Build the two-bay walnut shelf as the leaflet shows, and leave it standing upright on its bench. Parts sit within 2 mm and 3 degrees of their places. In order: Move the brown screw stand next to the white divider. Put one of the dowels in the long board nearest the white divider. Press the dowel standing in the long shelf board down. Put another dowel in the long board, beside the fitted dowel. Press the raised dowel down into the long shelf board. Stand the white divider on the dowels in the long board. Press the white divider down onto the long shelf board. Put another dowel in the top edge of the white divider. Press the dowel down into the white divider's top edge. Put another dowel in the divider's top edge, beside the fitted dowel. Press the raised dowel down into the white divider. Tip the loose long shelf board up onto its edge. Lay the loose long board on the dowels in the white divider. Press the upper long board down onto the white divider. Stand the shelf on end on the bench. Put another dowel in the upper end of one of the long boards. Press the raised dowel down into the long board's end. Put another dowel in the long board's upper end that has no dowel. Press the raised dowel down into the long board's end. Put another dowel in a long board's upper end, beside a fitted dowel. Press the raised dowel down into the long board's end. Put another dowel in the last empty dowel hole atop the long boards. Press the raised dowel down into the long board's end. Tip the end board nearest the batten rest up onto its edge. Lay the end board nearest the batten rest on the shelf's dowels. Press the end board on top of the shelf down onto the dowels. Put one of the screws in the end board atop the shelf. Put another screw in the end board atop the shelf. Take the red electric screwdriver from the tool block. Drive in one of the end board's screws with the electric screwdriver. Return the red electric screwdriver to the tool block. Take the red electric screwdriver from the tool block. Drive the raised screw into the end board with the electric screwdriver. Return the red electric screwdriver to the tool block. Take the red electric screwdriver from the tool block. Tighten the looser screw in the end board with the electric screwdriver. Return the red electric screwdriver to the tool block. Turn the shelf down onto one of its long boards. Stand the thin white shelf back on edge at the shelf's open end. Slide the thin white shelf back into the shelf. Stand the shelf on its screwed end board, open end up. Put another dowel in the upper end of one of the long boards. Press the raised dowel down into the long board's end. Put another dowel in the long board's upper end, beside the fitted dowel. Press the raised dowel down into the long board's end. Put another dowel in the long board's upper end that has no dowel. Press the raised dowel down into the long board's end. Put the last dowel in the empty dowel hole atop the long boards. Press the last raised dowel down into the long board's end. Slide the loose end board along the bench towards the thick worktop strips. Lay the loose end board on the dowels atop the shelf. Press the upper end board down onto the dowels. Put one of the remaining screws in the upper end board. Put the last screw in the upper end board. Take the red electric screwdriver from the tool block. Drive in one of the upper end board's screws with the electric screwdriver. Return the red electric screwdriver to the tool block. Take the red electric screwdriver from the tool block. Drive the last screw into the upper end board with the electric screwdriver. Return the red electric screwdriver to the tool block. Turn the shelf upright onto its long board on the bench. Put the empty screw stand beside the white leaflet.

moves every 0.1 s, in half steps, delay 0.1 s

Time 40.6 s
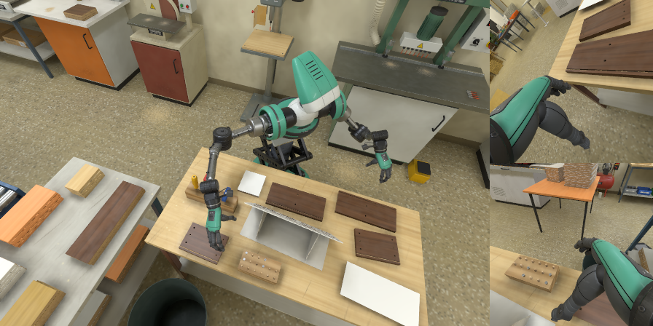C552 R493752348554582480465500406096t515477617i521616618m504617619r487617616l472614595e481730463 L693776447501600500458500591096t515512623i521394624m504394625r487393622l472396602e699784531

hold
R514524486
R528546471
R541566461
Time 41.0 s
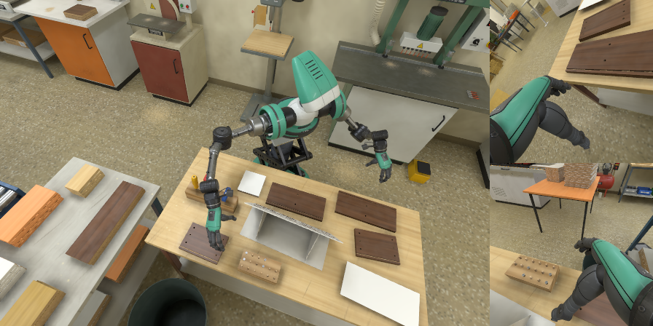C552 R495755346554582481465500406096t515477617i521616618m504617619r487617616l472614595e483728462 L693777447500600500458500591096t515512623i521394624m504394625r487393622l472396602e699784531

R548574454498500500500 L500500500
R548572456
R543562461
R543554467
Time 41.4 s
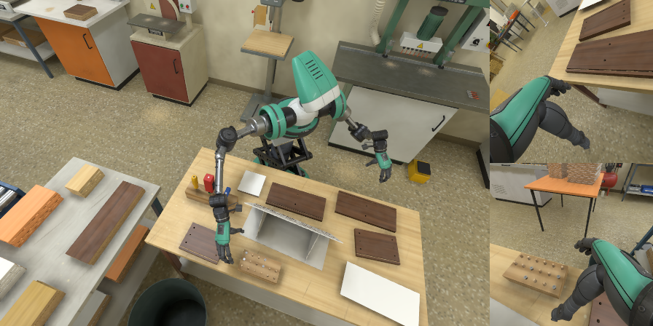C552 R505769337554582481466500406096t515477617i521616618m504617619r487617616l472614595e490725453 L693777447501600500458500591096t515512623i521394624m504394625r487393622l472396602e699784531

R544552470
R542546473
R535538476
R520522487
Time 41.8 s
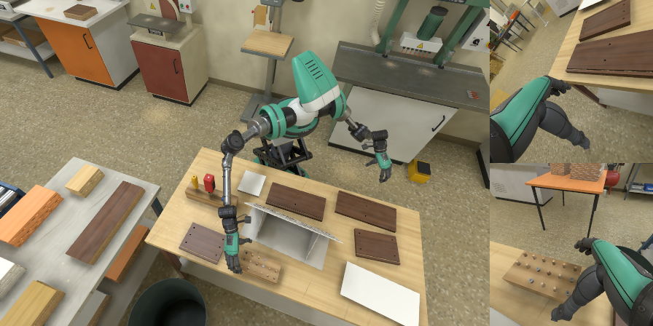C552 R513780331554582480466500406096t515477617i521616618m504617619r487617616l472614595e497727446 L693777447501600500458500591096t515512623i521394624m504394625r487393622l472396602e699784531

hold
hold
hold
R508514497
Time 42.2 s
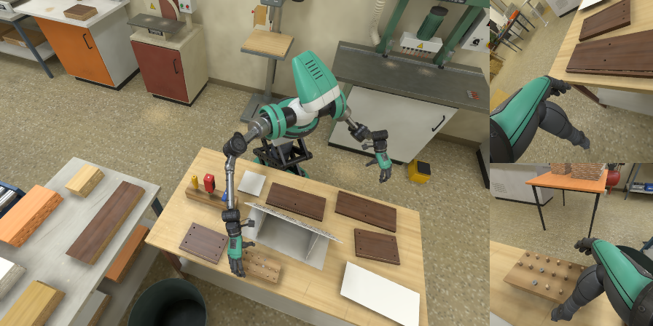C552 R515782330554582480465500406096t515477617i521616618m504617619r487617616l472614595e498727446 L692777447500600500458500591096t515512623i521394624m504394625r487393622l472396602e699784531

R519528494
R523536493
R519534494
R510532497
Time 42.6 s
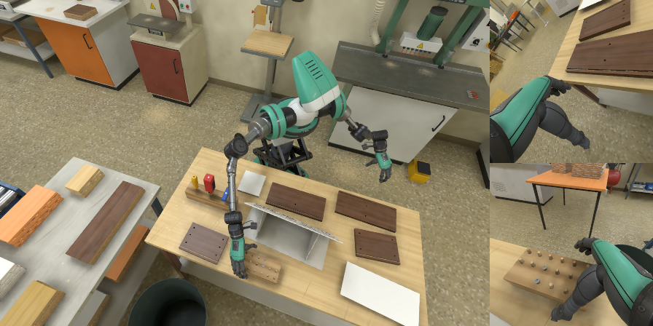C552 R519787329554582480465500406096t515477617i521616618m504617619r487617616l472614595e500729443 L693777447500600500458500591096t515512623i521394624m504394625r487393622l472396602e699784531

R504528501
R502516500
hold
hold
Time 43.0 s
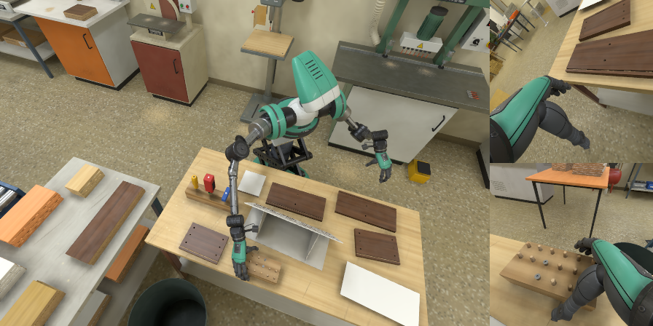C552 R520792328554582480465500406096t515477617i521616618m504617619r487617616l472614595e501731443 L692777447500600500458500591096t515512623i521394624m504394625r487393622l472396602e699784531

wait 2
Rt500503501i500497502m500496502r500497502l500497502
Rt500509505i500491505m500491505r500492505l500492506
Rt500512506i500487506m500487505r500488506l500489507
Ri500488505m500488504r500488504l501490507
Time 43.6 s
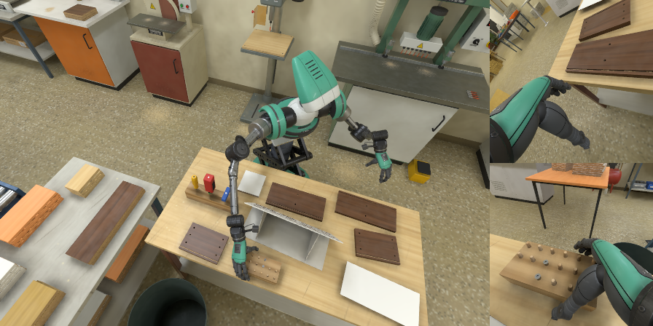C552 R520792328554582480465500406096t515482620i521611621m504611623r487612619l472609599e501731443 L693777447500600500458500591096t515512623i521394624m504394625r487393622l472396602e699784531

Rt500508503i500490503m500489502r500488502l500499500
R500500502t500510502i500493502m500489501r500489500l500503498
Rt500497499i500490500m500488500r500488500
Rt500506501i500495501m500499500r500497500
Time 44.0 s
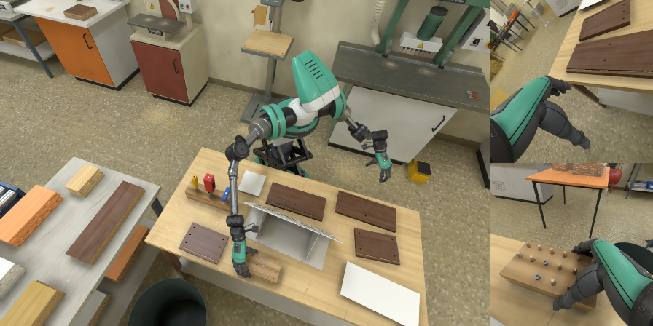C552 R520792329554582480465500406091t516492624i521598626m504597626r487597622l472606601e501731443 L693777447500600500458500591096t515512623i521394624m504394625r487393622l472396602e699784531

Rt500530503i500486502m500496500r500496500l500499501
Rt501556498i499477501m500492500
Rt502559494i499471500m500486499r500492500l500498501
Rt502560493i499466497m500479497r501490501l501497502
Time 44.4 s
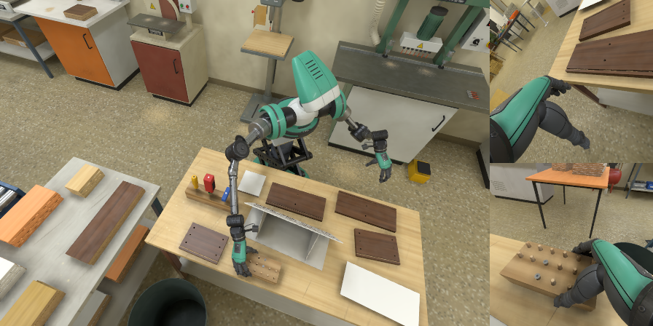C552 R520792329554582480466500406085t516496625i521596626m504596626r487596621l471607601e501731443 L693777447500600500458500591096t515512623i521394624m504394625r487393622l472396602e699784531

Rt502560493i499464496r501489501
Rl501498501
Rm501480498r501491501l501496503
R500500500
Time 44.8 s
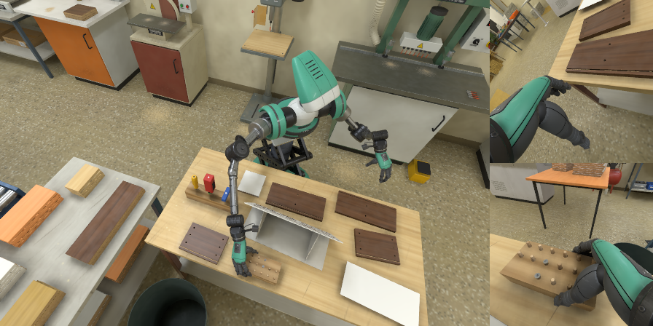C552 R520792328554582480466499406085t516495625i521594625m504595625r487595622l471607601e501731443 L693777447500600500458500591096t515512623i521394624m504394625r487393622l472396602e699784531

R500492500
R500486500
Rt500561493i500466497l502499501
R500488500
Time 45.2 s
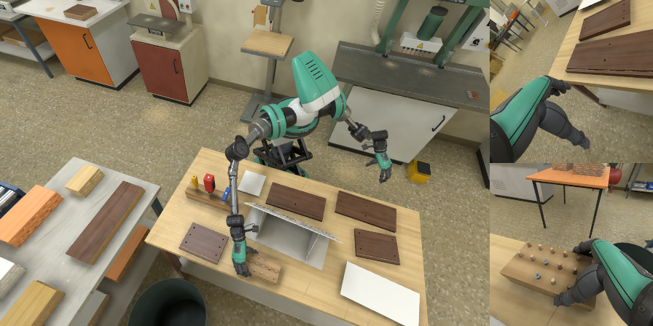C552 R520791328553582480466500406084t516496625i520595625m504595625r487595622l471605602e501730443 L692777447500600500458500591096t515512623i521394624m504394625r487393622l472396602e699784531

hold
Rl502495503
R500492502
R500484502
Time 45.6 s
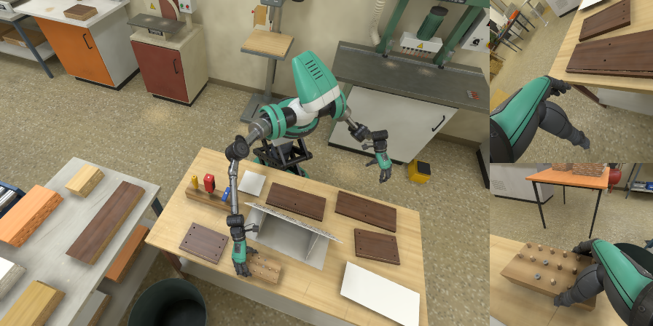C552 R520791328553582480465500406085t516495625i521594625m504595625r488595622l471606601e501730443 L693777447500600500458500591096t515512623i521394624m504394625r487393622l472396602e699784531

R500476502
R500468502500500498500
R500470502
R500472502
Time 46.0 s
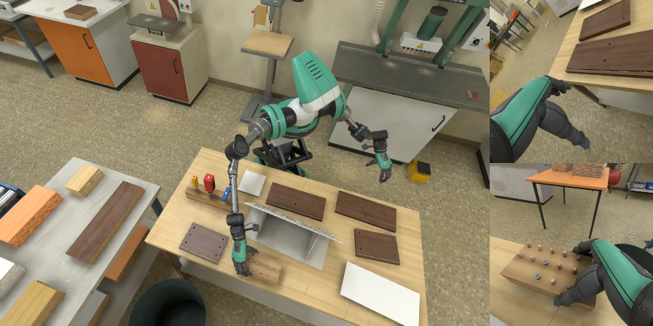C552 R520787328554582480465500406084t516495625i521594625m504595625r488595622l471606601e500728444 L692777447500600500458500591096t515512623i521394624m504394625r487393622l472396602e699784531

R500476502
R500482502
hold
hold
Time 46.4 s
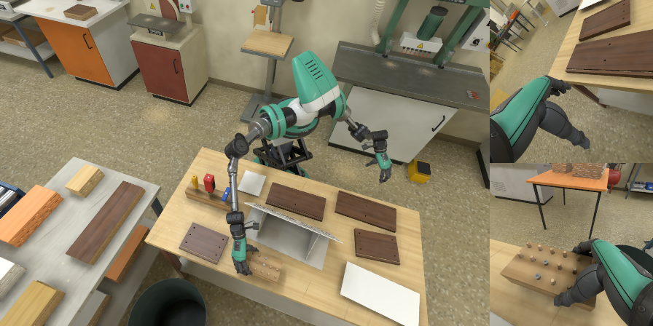C552 R520784328554582480465500406084t516495625i521594625m504595625r488595622l471606601e500727444 L692777447500600500458500591096t515512623i521394624m504394625r487393622l472396602e699784531

hold
hold
hold
R499492504t499561493l502496502
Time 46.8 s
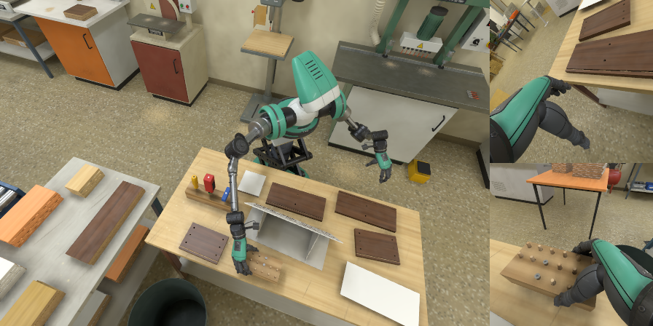C552 R520784328554582481465500406084t516495625i521594625m504595625r488595622l471606601e500727444 L692777447500600500458500591096t515512623i521394624m504394625r487393622l472396602e699784531

hold
hold
hold
R487476508 L500474498492500497500
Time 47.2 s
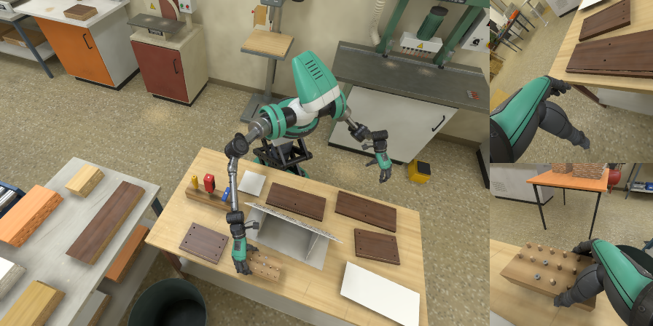C552 R520783328554582480465500406085t516495625i521594625m504594626r488595622l471606601e500727444 L692777447500600500458500591096t515512623i521394624m504394625r487393622l472396602e699784531

R472456514 L501448494485500494500
R461440521498500498500 L499420492479500489500
R459438523 L500406488474500486500
R459436523e476484525 L500398486472500486500
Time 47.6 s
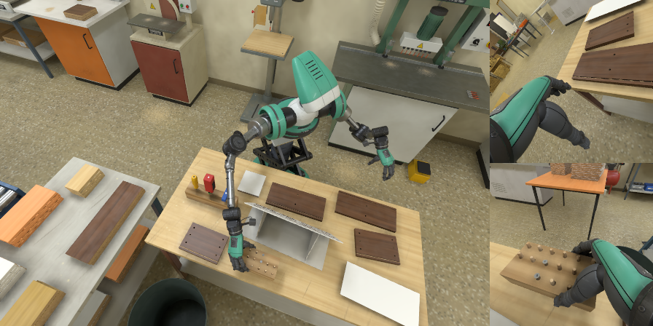C552 R514775331554582480465500406085t516495625i521594625m504594626r488595622l471606601e495724449 L693765444506599489458513590096t515512623i521394624m504394625r487393622l472396602e700780526

R461436523e481480524 L500402486473500488500
R460432525e478486525 L501420490479500491500
R460426527 L501442494483500494500
R460420531 L500470498
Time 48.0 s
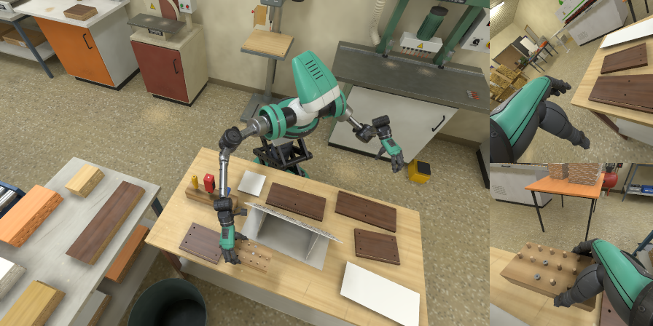C552 R505762336554582480465500406085t516495625i521594625m504594626r488595622l471606601e490721454 L693746441514595472460532586096t515512623i521394624m504394625r487393622l472396602e702775521

R461416533 L500490500
R463412533
R465412536t498561493l503496502
R465412536
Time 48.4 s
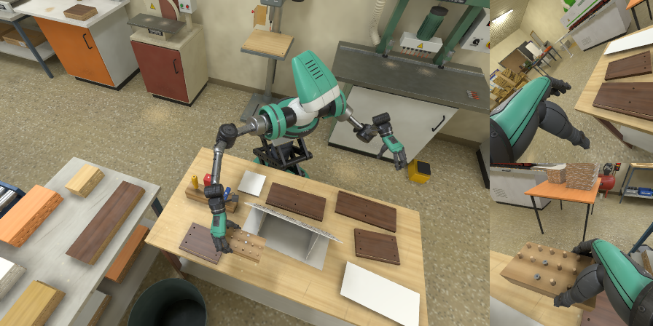C552 R497745343554582480465500406085t516495625i521594625m504594626r488595622l471606601e487719459 L693743440515594469460534585096t515512623i521394624m504394625r487393622l472396602e702774520

R465412538
R470412542500498500500
R477416551500496500500
R488424563500492500500
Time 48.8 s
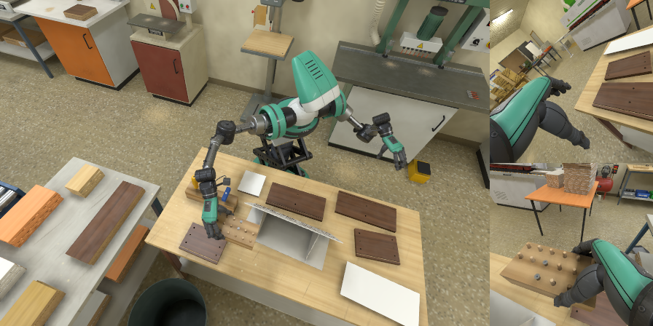C552 R490728351554582480466500406085t516495625i521594625m504594626r488595622l472606601e485716463 L693744440514594469460534585096t515512623i521394624m504394625r487393622l472396602e702774521

R498436574500488500500
R511450584500486498500
R523464588500484498500
R535476589500482500500
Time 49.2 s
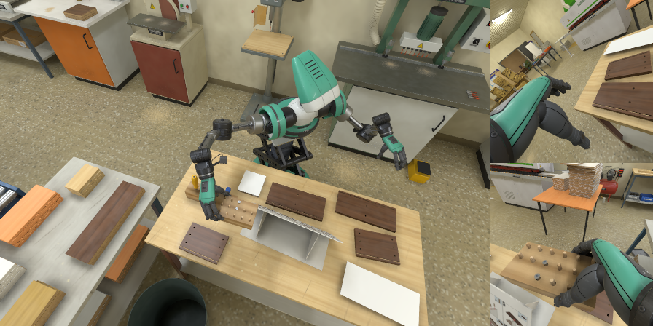C552 R490717366555582484473500404085t516495625i521594625m504594626r488595622l472606601e479725469 L693743440514594469460534585096t515512623i521394624m504394625r487393622l472396602e702774521

R543482588500480500500
R549488585500478500500
R554494582502478500500
R561500575502476500500
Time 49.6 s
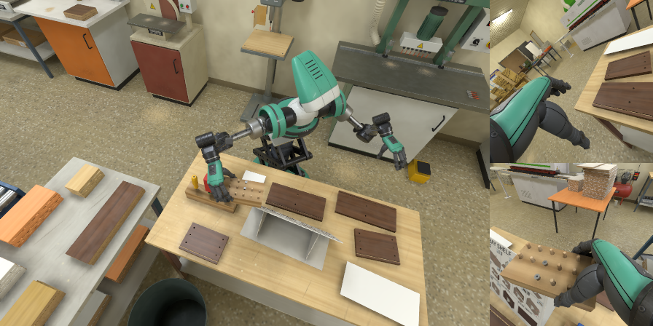C552 R499714384557582491486499401085t516495624i521594625m504594626r488595622l472606601e482745462 L693744440515594469460534585096t515512623i521394624m504394625r487393622l472396602e702774521

R570504568502474498500e509536495
R577512555502472498500e499526508
R583516543502472500500e496522512
R586520534500472500500e497516510
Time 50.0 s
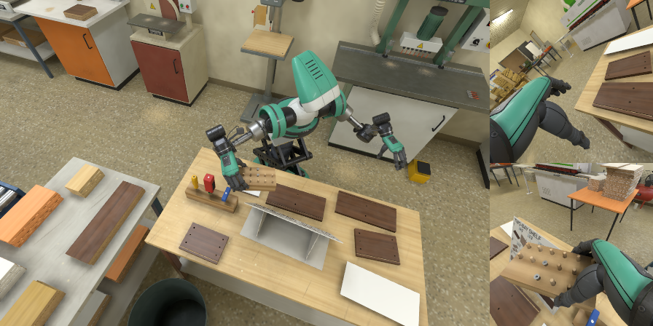C552 R514716397557582502504500400085t516495624i521594625m504594626r488595622l472606601e484752461 L693743440515594469460534585096t515512623i521394624m504394625r487393622l472396602e702774520

R589522528500474498500e499514506
R591524526502474498500
R592524524502472498500
R592522524500472498500
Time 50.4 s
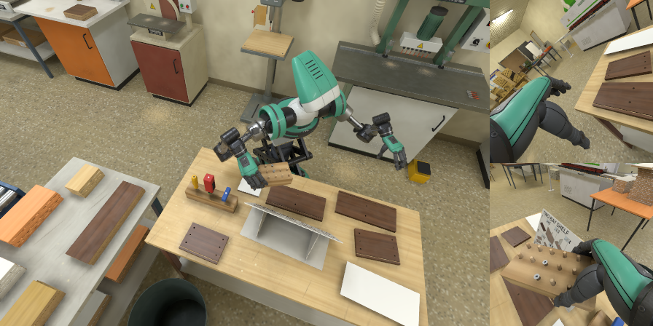C552 R533722403555582513523500403085t516495625i521594625m504594626r488595622l472606601e484754462 L693743440515594469460534585096t515512623i521394624m504394625r487393622l472396602e702774520

R588522522500474498500
R576520520501478496500
R558516516501484496500
R533508510500490498500
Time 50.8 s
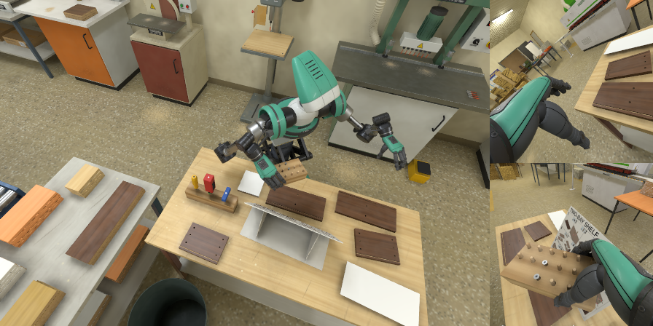C552 R550727408553582522539500408085t516495625i521594625m504594626r488595622l472606601e485755461 L693744440515594469460534585096t515512623i521394624m504394625r487393622l472396602e702774520

hold
R502496502
hold
R500496502502500498500
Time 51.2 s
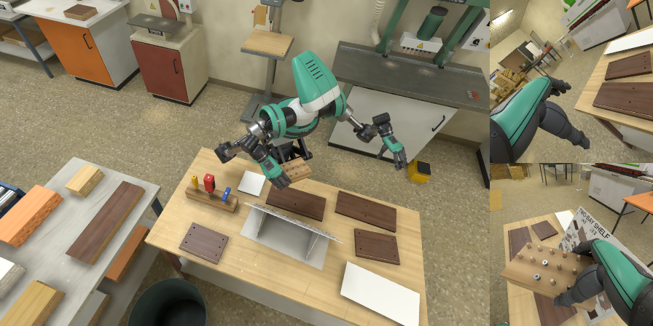C552 R553727408552582523542500409084t516495624i521594625m504594626r488595622l472606601e485755461 L693743440515594469460534585096t515512623i521394624m504394625r487393622l472396602e702774520

hold
hold
L502498502
hold
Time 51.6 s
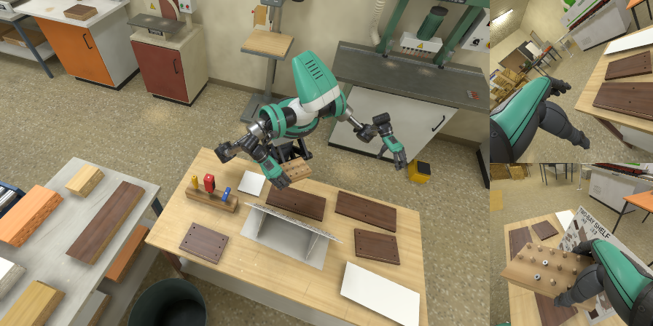C552 R553727408552582524542500409084t515495624i521594625m504594626r488595622l472606601e485754461 L693744440515594469460534585096t515512623i521394624m504394625r487393622l472396602e702774521

hold
hold
B500501498
B500503492
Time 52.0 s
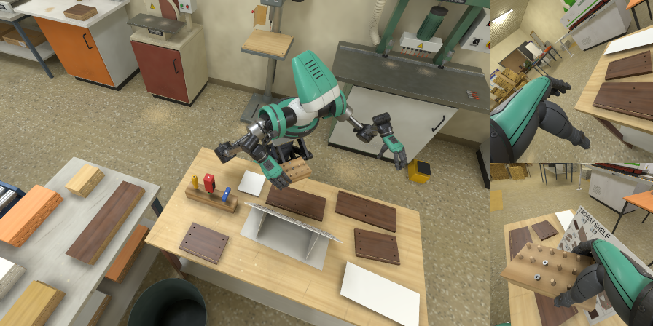C552 R553728408552582524542500409084t515495624i521594625m504594626r488595622l472606601e485754461 L693743440514594469460534585096t515512623i521394624m504394625r487393622l472396602e702774520

Rt498560494i499466497r501492500l501496502 B501506482
B502510472
B503513462
R502496500 B503516453
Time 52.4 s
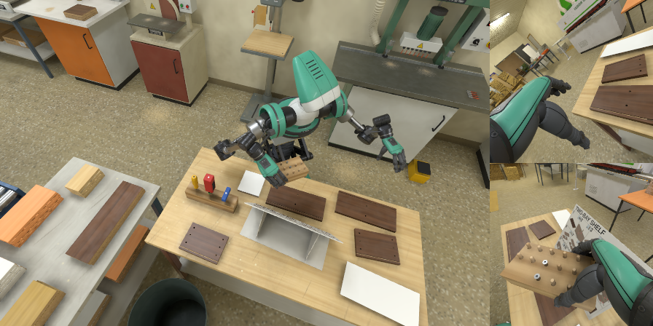C552 R547728411553582521536500407085t515494624i521594625m504594626r488594622l471606601e482754470 L690743435513594468466534587096t515512623i521394624m504394625r487393622l472396602e703774512

B504519445
B504521438
B505523431
R500496502 B505525426
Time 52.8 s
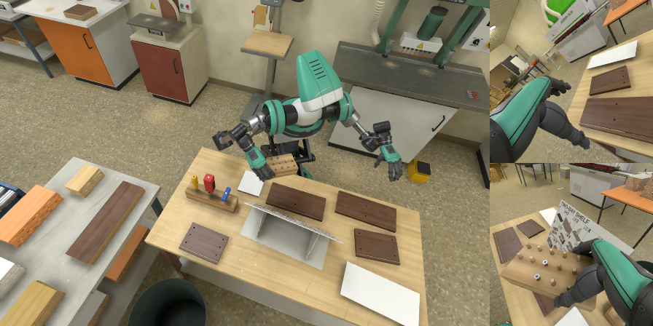C552 R534728421556582511520500402085t515494624i521593625m504594626r488594622l471606601e479754491 L678743420507594467481534592096t515512623i521394624m504394625r487393622l472396602e704774493

L500498502 B506527422
L502500502498500500500 B506528419
B506528417
B506528417
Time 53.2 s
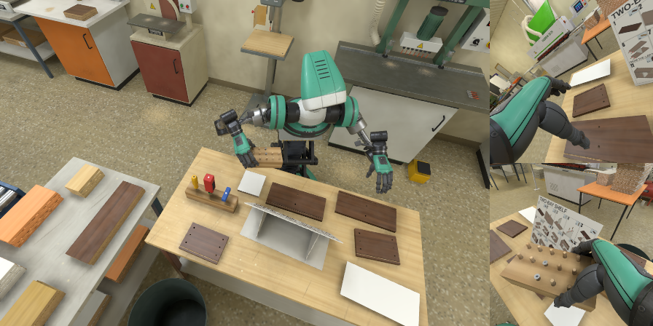C552 R518728438557582498497500400085t515494624i521593625m504594626r488594622l471606601e482755519 L658743404499594465503535594096t515512623i521394624m504394625r487393622l472396602e701775469

L500498502 B506528418
B506528421
B506526424
B506524428
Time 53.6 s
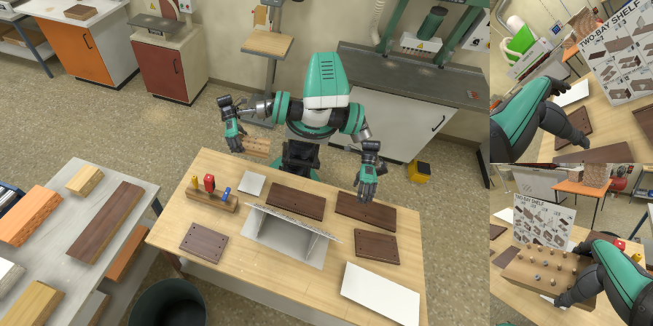C552 R507728459555582485473500404085t515494624i521593625m504594626r488594622l471606601e490755546 L635743393491594466525535590096t515512623i521394624m504394625r487393622l472396602e692775446

B505522434
B504521440
B503518448
B503515456
